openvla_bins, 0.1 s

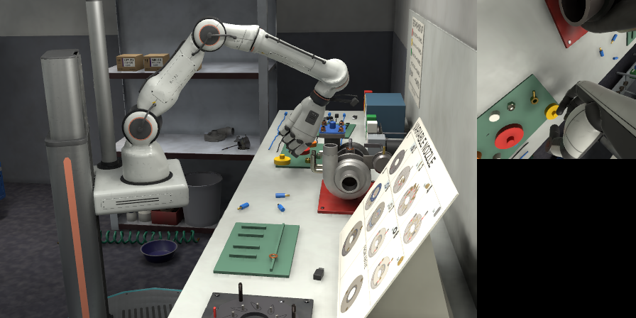R 189 -59 2011, -35 33 88, -31 84 -44, 13, tips 24 42 154, 24 92 156, 9 62 105, -14 57 94, -30 56 84. Base. Camera 1450, -3 -95 -30

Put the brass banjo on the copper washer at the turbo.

130 129 129 112 142 139 25 128 128 128 128 128 128 128 128 128 128 128 128 128 128 128 128 128 128
